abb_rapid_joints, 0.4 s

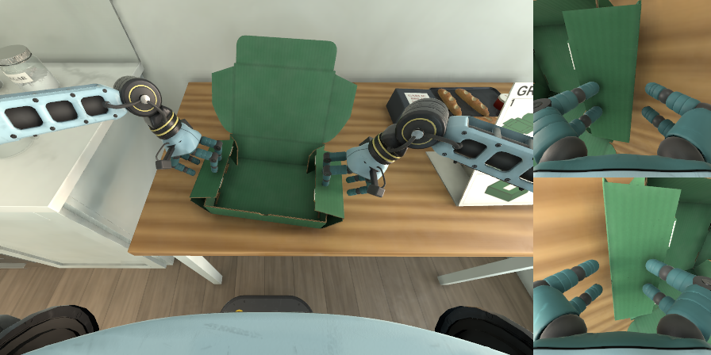R joints 73 69 -80 123 -87 69 150, 407 -172 71, 6 38 -92, 14 91 39, 55, tips 19 -35 118, 19 36 118, -19 36 118, -19 -35 117. L joints 104 54 -114 105 -66 62 124, 455 156 70, -5 -38 -92, 13 92 -38, 54, tips 19 35 118, 19 -35 117, -19 -35 117, -19 35 118. Torso joints 667. Base. Head 0 56. Camera 123 0 515, 56 0 -83, 0 -100 0
T_ROB_R: MoveAbsJ [73.2,69.5,-79.6,123.3,-86.6,68.8,149.6], vmax, fine, tool0;
T_ROB_R: g_MoveTo 54.9;
T_ROB_R: Set_thumb [18.8,-35.0,117.7];
T_ROB_R: Set_index [18.6,36.1,118.2];
T_ROB_R: Set_middle [-18.6,36.0,118.1];
T_ROB_R: Set_ring [-18.6,-34.8,117.5];
T_ROB_L: MoveAbsJ [103.7,54.1,-113.9,105.1,-66.3,62.0,123.6], vmax, fine, tool0;
T_ROB_L: g_MoveTo 53.6;
T_ROB_L: Set_thumb [18.6,34.8,117.5];
T_ROB_L: Set_index [18.6,-34.9,117.5];
T_ROB_L: Set_middle [-18.6,-34.8,117.4];
T_ROB_L: Set_ring [-18.6,35.1,117.9];
Set_torso [667.3];
Set_base [0.0,0.0,0.0];
Set_head [0.1,56.0];

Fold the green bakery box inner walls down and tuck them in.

T_ROB_R: MoveAbsJ [71.6,69.6,-80.8,122.4,-88.4,67.4,148.4], vmax, fine, tool0;
T_ROB_R: g_MoveTo 55.0;
T_ROB_R: Set_thumb [18.8,-35.2,117.7];
T_ROB_R: Set_index [18.6,41.8,117.0];
T_ROB_R: Set_middle [-18.6,41.8,117.7];
T_ROB_R: Set_ring [-18.6,-35.3,118.0];
T_ROB_L: MoveAbsJ [102.0,53.7,-114.9,104.0,-67.5,60.7,122.7], vmax, fine, tool0;
T_ROB_L: g_MoveTo 53.9;
T_ROB_L: Set_thumb [18.5,35.0,118.1];
T_ROB_L: Set_index [18.6,-38.5,117.6];
T_ROB_L: Set_middle [-18.6,-38.4,117.5];
T_ROB_L: Set_ring [-18.6,34.7,118.0];
Set_base [0.1,-0.1,0.0];
